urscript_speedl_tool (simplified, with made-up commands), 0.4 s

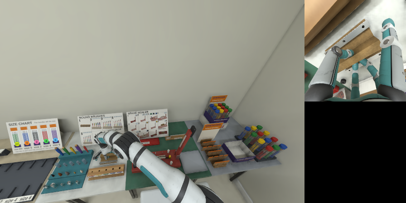R -385 922 448, 0 100 0, -13 0 99, 22, tips 0 -20 146, 96 -32 142, 11 15 145, -10 15 146, -89 -29 145. Base. Camera 956, 0 60 80, 100 0 0

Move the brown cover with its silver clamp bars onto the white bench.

speedl(in_tool([0.001, 0.001, 0.002, 0.00, 0.00, 0.00]), a=5)
rq_move(206)
set_thumb([0.000, -0.021, 0.005])
set_index([0.004, -0.001, -0.003])
set_middle([0.008, 0.017, 0.003])
set_ring([-0.010, 0.020, 0.003])
set_little([-0.005, -0.001, -0.003])
set_base([0.000, 0.000, 0.000])
